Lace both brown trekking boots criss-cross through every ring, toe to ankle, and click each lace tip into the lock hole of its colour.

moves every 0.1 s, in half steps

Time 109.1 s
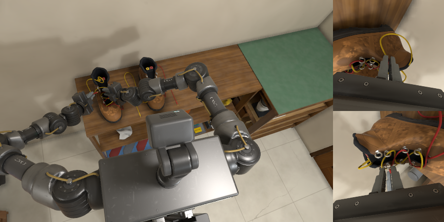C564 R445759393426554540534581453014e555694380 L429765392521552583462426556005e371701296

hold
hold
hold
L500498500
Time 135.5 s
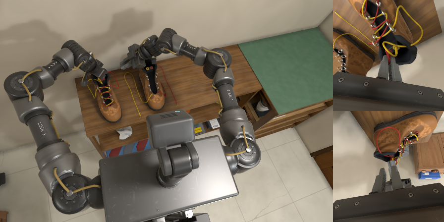C564 R468732415428569495527520406014e571676385 L443749411518594529417499555005e401669339

hold
L500502498
L500504498
L498506500
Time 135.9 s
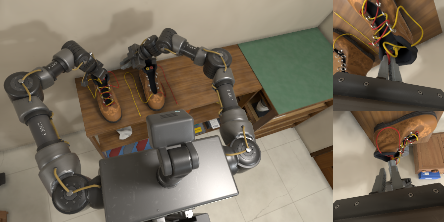C564 R468732415428569495527520406014e571676385 L443749411518594529417499555005e401669339

L498506500
L500506500
L500508500
L500512500
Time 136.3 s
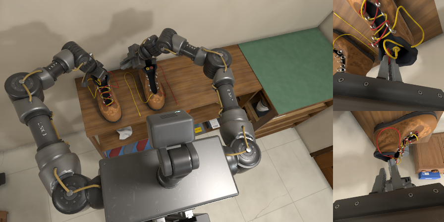C564 R468731415428569495527520406014e571676385 L443751411518594529417499555005e401670339

L500514500
L500518498
L500522500498500500500
L500526500
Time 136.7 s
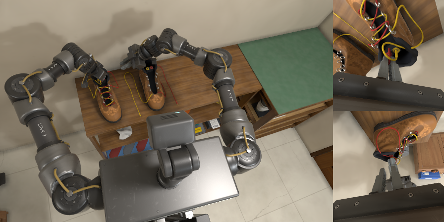C564 R468731415428569495527520406014e571676385 L443751411519594530417499555005e401671339

L500528500
L500528500
L500530500
L500502502498500500500
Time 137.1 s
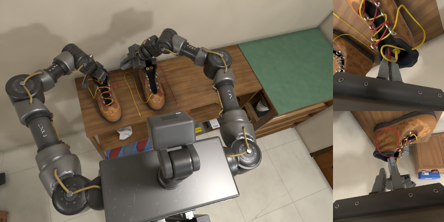C564 R468731415428569495527521406014e571676385 L443752411519593530416499555005e401672339

hold
hold
hold
hold
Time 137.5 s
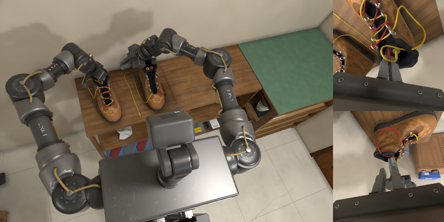C564 R468731415428569495527520406014e571676385 L443752411519594529417500555005e401671339

hold
hold
L502500500
L502498500
L502500500
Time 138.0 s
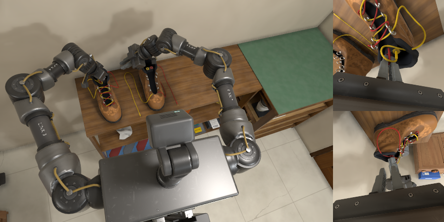C564 R468732415428569495527520406014e571676385 L443752411519594529417500555005e401671339

L502502500500502500510
hold
hold
hold
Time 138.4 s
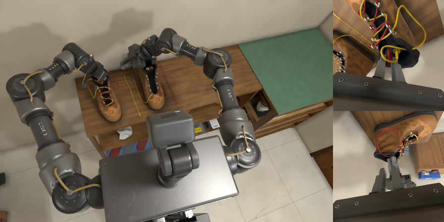C564 R468732415428569495527520406014e571676385 L443753411519594529417500556015e401672339

L499496498
L497480497
L497460497
L499452496
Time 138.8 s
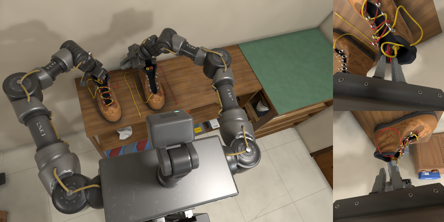C564 R468732415428569495527520406014e571676385 L442747410519594529417500556015e400669338

L497452495500502500500
L484464490507512498500
L470472487514526493500
L462480480516532492500
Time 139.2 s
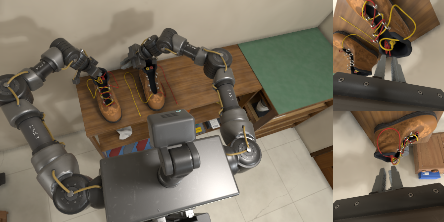C564 R468732416428569495527520406014e571676385 L438740408525591532425498566015e394666333

L462482480517534490500
L463480483517534490500e450496451
L465480483518534492500e454498452
L465478481518532492500e458502453
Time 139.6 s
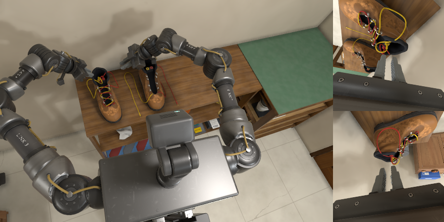C564 R468731415428569495527520406014e571676385 L430736404539585536443492582015e383666323

L464480479516532492500
L462480480517534490500
L462480480519534490500
L464480481518532492500
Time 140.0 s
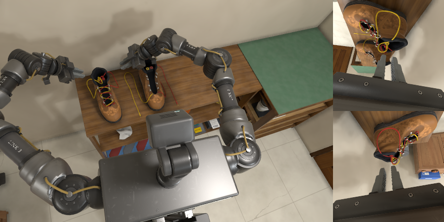C564 R468732415428569495527520406014e571676385 L422731400554577535464484592015e376666314

L467480482516530494500
L480486489510520494500
hold
hold
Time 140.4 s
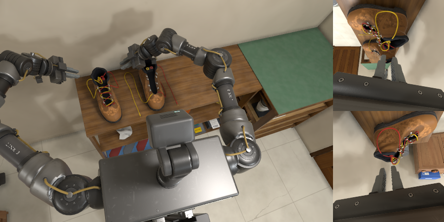C564 R468732415428569495527520406014e571676385 L419729398560573532474479594015e374666311

hold
R507512487505488495506 L521504507
R515522473511476490500 L540506514
R518528467513470489500 L549506518498498501500
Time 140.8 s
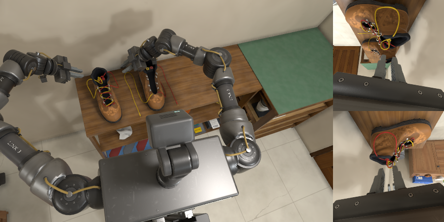C564 R470735412432573490538524410020e571675385 L424730400560573532474480594015e376667313

R520528470513470489500 L549508520
R520528470514470487500 L549508520498498501500
R518526469514470487500 L547508520
R518528467513470489500 L547506520
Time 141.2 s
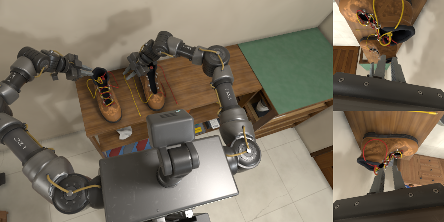C564 R474741405442580484559528424020e568673385 L434732404559574532473481594015e380668319

R520528470513470489500 L547508518498498501500e526498529
R520526470514470487500 L549508518
R520526470514470487500 L549506520
R520528470513472489500 L549506520498500500500
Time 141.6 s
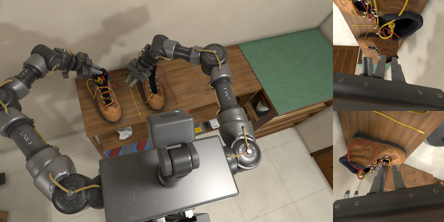C564 R478747399453586480576528442020e565670385 L444733408558575531472482594015e385669325

R517526471513472489500 L547508520498498500500
R519526472514470487500 L547508518498498501500
R519526472514470487500 L547508518
R519526472513470489500 L549506520
